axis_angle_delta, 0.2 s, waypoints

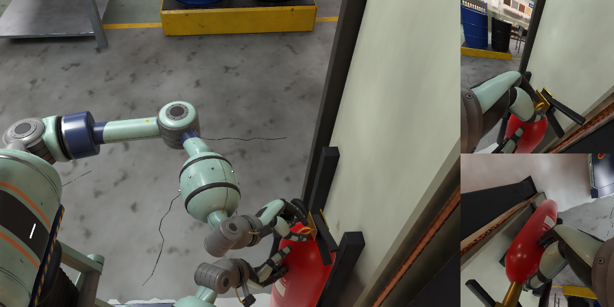R 645 25 1037, 86 51 -4, -3 -2 -100, 87, tips 15 -4 124, 21 98 125, 4 97 125, -12 99 122. L 678 41 1160, 77 -14 -62, -19 -98 0, 11, tips 15 -28 125, 15 -65 125, 6 -44 75, -10 -40 66. Camera 515 -394 1934, 1 65 -76, 100 -3 -2

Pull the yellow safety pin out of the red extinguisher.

right position: 0.2 0.1 0.0; rotation: 0.28 -0.93 -0.23 0.5; gripper: 8.8; thumb: 0.0 0.0 0.0; index: 0.0 0.0 0.0; middle: 0.0 0.2 0.0
left position: 0.0 0.0 0.0; gripper: 0.4; thumb: 0.0 -0.6 0.0; index: 0.0 0.5 0.0; middle: 0.0 0.0 0.0; ring: 0.0 0.0 0.0
